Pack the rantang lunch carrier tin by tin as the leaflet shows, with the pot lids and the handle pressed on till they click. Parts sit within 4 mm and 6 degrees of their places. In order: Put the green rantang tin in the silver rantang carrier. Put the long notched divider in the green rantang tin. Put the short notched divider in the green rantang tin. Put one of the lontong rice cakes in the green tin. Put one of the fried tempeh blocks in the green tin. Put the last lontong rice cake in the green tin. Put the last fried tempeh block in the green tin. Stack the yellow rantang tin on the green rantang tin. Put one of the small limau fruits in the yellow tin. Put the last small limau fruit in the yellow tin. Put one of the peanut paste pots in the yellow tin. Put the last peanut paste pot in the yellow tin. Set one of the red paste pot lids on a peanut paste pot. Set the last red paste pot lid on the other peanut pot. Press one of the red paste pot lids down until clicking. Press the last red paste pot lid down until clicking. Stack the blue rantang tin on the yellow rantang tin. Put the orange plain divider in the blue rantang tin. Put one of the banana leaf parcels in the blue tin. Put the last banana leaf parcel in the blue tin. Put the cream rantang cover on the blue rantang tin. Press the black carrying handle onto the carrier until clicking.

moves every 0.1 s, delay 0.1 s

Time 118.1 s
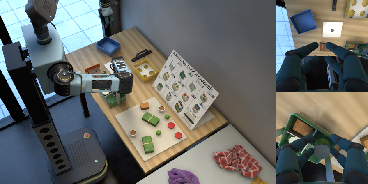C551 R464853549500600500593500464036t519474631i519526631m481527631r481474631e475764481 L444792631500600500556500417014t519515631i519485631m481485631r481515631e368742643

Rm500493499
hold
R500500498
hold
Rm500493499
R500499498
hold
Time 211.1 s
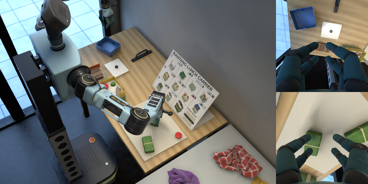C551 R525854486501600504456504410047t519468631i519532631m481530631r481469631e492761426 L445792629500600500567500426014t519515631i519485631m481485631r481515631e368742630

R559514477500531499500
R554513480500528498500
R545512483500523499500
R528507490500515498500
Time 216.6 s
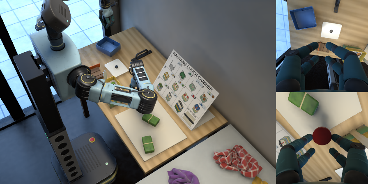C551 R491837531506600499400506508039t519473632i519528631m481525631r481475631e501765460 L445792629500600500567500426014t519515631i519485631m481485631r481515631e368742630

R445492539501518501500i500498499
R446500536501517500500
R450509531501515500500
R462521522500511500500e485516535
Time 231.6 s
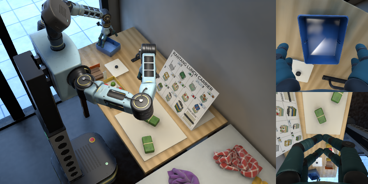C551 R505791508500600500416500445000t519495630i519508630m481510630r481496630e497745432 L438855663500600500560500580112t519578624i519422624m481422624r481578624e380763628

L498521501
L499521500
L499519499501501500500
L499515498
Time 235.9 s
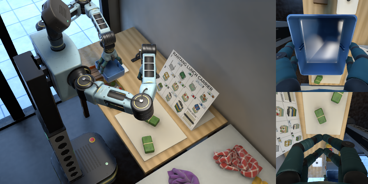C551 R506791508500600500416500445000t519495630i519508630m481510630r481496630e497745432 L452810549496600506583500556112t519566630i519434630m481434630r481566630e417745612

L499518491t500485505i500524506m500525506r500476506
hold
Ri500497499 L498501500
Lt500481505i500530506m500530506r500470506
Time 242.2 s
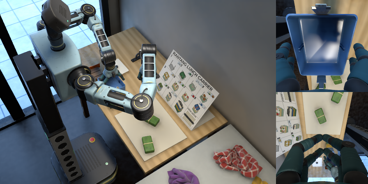C551 R506791508500600500416500445000t519495630i519508630m481510630r481496630e497745432 L452839547500600500584500555112t519576625i519424625m481424625r481576625e417759611

L498496500t500499500
L498491500i500501501
L499483500t500499500
L499475501
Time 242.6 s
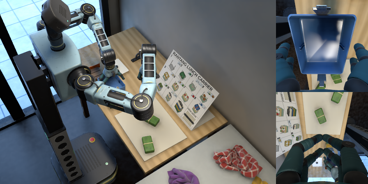C551 R506791508500600500416500445000t519495630i519508630m481510630r481496630e497745432 L452836547500600500584500555112t519575625i519424626m481425625r481575625e417758611

L499475500
hold
hold
hold
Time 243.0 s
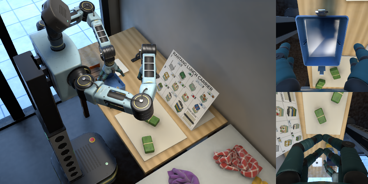C551 R506791508500600500416500445000t519495630i519508630m481510630r481496630e497745432 L452830547500600500584500555112t519575625i519425626m481425625r481575625e417755612

L499499501
hold
L493495506500504500500t500491506i500514505m500511506r500489506
L484488515500511500500
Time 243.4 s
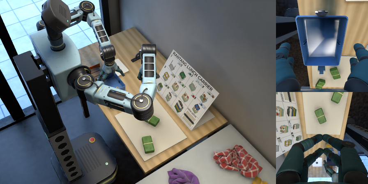C551 R506791508500600500416500445000t519495630i519508630m481510630r481496630e497745432 L452830548500600500584500554112t519574626i519426627m481426626r481574626e416755612

L474481527500520500500t500490505m500511505r500489505
Ri500496498 L466478539500527500500t500488502i500511502m500510502r500490502
L462483549500533500500t500488501i500514501m500513501r500486501
L461492555500537500500t500489499i500513500m500512500r500488500e433484531
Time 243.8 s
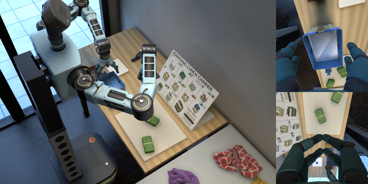C551 R506791508500600500416500445000t519495630i519508630m481510630r481496630e497745432 L443823559501600500596499529100t519558632i519442631m481440631r481560631e403750622

Ri500496499 L463505556500538501500t500490500i500512500m500511500r500489500
L466518554501539501500t500490500i500511500m500511500r500489500
L469530551501539501500t500488500i500512500m500511500r500489500
L471538549501539500500t500489500i500512500m500511500r500489500
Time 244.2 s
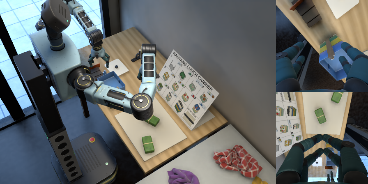C551 R506791508500600500416500445000t519495630i519508630m481510630r481496630e497745432 L431827578500600499599500483073t519546632i519456631m481453631r481546631e380748629

L471542547501538500500t500489500i500512500m500511500r500489500
L472544546501537500500t500489500i500512500m500511500r500489500
L473545545501537500500t500488500i500512500m500511500r500489500e463514496
L473546544501537500500t500488500i500512500m500512500r500488500e466515495
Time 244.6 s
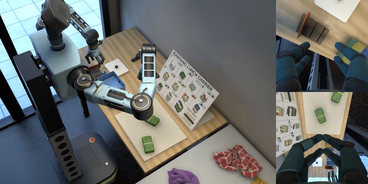C551 R506791508500600500416500445000t519495630i519508631m481510630r481496630e497745432 L422842593500600499582499442046t519532631i519470631m481465632r481534631e364753629

L474544542501535500500t500487500i500512500m500512500r500488500
L477539538501532500500t500489500i500506500m500513500r500487500
L483528528501524500500t500494500i500506500m500508500r500494500
Ri500497498 L490516516t500496500i500504500m500506500r500494500
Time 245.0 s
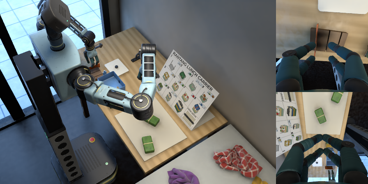C551 R505791508500600500416500445000t519495630i519508631m481510630r481496630e497745432 L414856607499600499554500416023t519519632i519479631m481479632r481521632e356756628

L496505505501505499500t500496498i500506498m500505498r500495498
Lt500490496i500514495m500514495r500485495
Ri500497499 L499499499t500500499i500501500m500502500r500498500
L499500499500500500500t500503501
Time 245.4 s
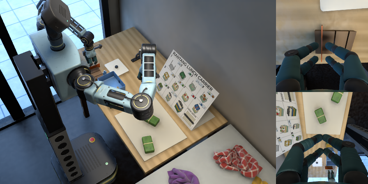C551 R506791508500600500416500445000t519495630i519508630m481510630r481496630e497745432 L413858608500600500550500414007t519512629i519489629m481488629r481512629e356756628

L499500500t500505502
hold
hold
L500507499i500499500
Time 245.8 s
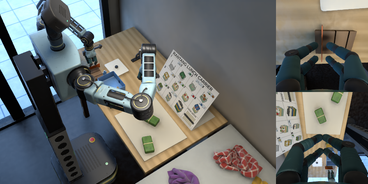C551 R506791508500600500416500445000t519495630i519508630m481510630r481496630e497745432 L413858608500600500550500414017t519517631i519484631m481483631r481517631e356756628

L499514499
L499520499
L499520500
L499517499
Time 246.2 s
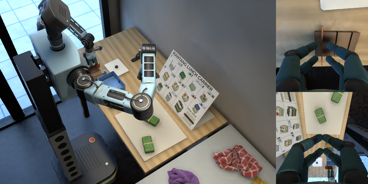C551 R506791508500600500416500445000t519495630i519508630m481510630r481496630e497745432 L413864608500600500550500414017t519517631i519483631m481483631r481517631e359758628

L499513500
L499508499
hold
hold
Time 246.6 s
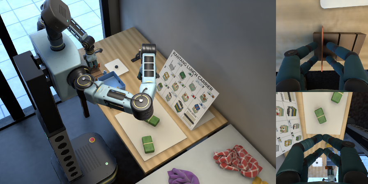C551 R506791508500600500416500445000t519495630i519508630m481510630r481496630e497745432 L413867608500600500550500414018t519517631i519483631m481483631r481517631e361760628

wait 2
Ri500496498
Lt500496500i500505500m500505500r500495500
hold
Ri500496499 Lt500496500m500506500r500494500
Lt500495500i500505500m500506500r500494500
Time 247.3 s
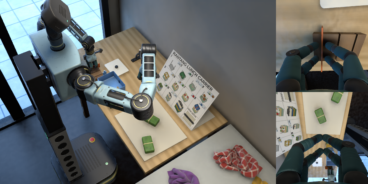C551 R506791508500600500416500445000t519495630i519508630m481510630r481496630e497745432 L413867608500600500550500414010t519513631i519487631m481488631r481513631e361760628

Li500505500m500506500r500495500
Lt500495500m500506500r500494500
Lt500495500i500505500m500505500r500494500
Lt500495500i500505500m500501499r500499499
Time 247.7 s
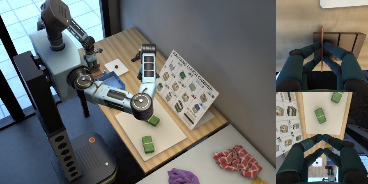C551 R506791508500600500416500445000t519495630i519508631m481510630r481496630e497745432 L413867608500600500550500414001t519509631i519491631m481492632r481508632e361760628

Lt500496498i500508497m500510496r500491496
Lt500487492i500522487m500524485r500477486
Lt500479486i500533476m500535475r500466476
Lt500477485i500534474m500536472r500464473
L500493500
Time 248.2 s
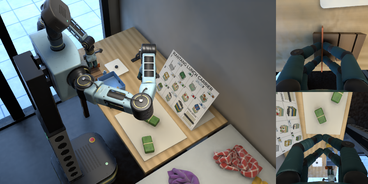C551 R506791508500600500416500445000t519495630i519508631m481510630r481496630e497745432 L413867608500600500550500414000t519507630i519494630m481494631r481507631e361760628

L500482499
Ri500497498 L501468497
L504456493
L509449484
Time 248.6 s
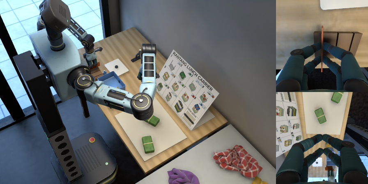C551 R506791508500600500416500445000t519495630i519508630m481510630r481496630e497745432 L413861608500600500550500414000t519506630i519494630m481494631r481506631e356757628

Ri500497499 L516447473
L521450465500499501500
L526453459
L528456456
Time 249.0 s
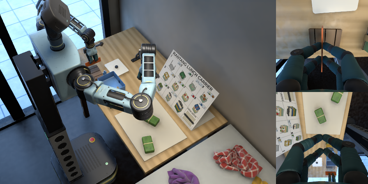C551 R505791508500600500416500445000t519495630i519508630m481510630r481496630e497745432 L419843599500600500551500414000t519506630i519494630m481494631r481506631e358754628

L529458453500499500500
L529459452500498500500
L529461451e557488500
L530463450e563487494
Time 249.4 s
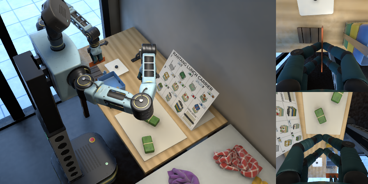C551 R506791508500600500416500445000t519495630i519508630m481510630r481496630e497745432 L429829584500600501552501415000t519506630i519494630m481494631r481506631e375751630

L531467449499499500500e564487490
L532474447e566492482
L534482445499498500500e567494475
L533496444t500479487
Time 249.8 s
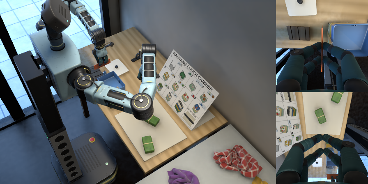C551 R506791508500600500416500445000t519495630i519508630m481510630r481496630e497745432 L440818567500600501553501415000t519506630i519494630m481494631r481506631e398748624

L531510445499498499500
L524523455501499497500
L514530471503499493500
L504527487504500491500
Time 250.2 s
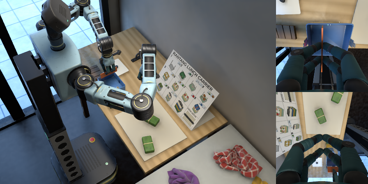C551 R506791508500600500416500445000t519495630i519508630m481510630r481496630e497745432 L451822549500600502555501416000t519506630i519494630m481494631r481506631e416751613

Ri500496498 L499517496
hold
hold
Ri500496499
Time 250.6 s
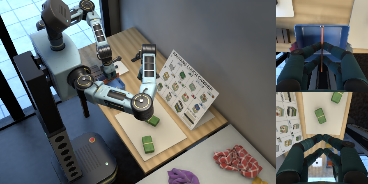C551 R506791508500600500416500445000t519495630i519508630m481510630r481496630e497745432 L452827547507600505555500416000t519506630i519494630m481494631r481506631e417753612

hold
L499501501
L499503501501499500500
L499505501502499500500
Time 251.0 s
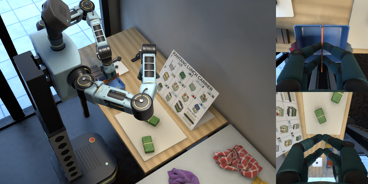C551 R506791508500600500416500445000t519495630i519508630m481510630r481496630e497745432 L452828547507600505555500416000t519506630i519494630m481494631r481506631e417753612

L498506500
L497506499
L497506499500500501500
L498506500499500502500
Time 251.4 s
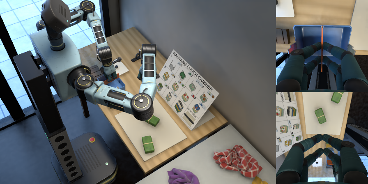C551 R506791508500600500416500445000t519495630i519508631m481510630r481496630e497745432 L452830547507600506556501417000t519506630i519494630m481494631r481506631e418754611

L499506501498500503500
L500506501497500504500
L501506502496500505500
L502506502497500504500
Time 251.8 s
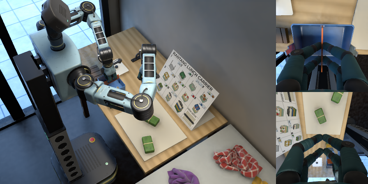C551 R506791508500600500416500445000t519495630i519508631m481510630r481496630e497745432 L452832547503600504556502417000t519506630i519494630m481494631r481506631e417756611

Ri500497498 L501506502498500503500
L500506501499500501500
L499506501t500479488i500534474
Ri500497499 L499507500
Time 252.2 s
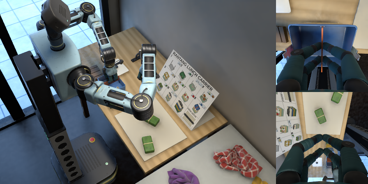C551 R506791508500600500416500445000t519495630i519508630m481510630r481496630e497745432 L452834548499600501555502417000t519506630i519494630m481494631r481506631e417757611

L499507501
L499507500
L499507500
L499507500
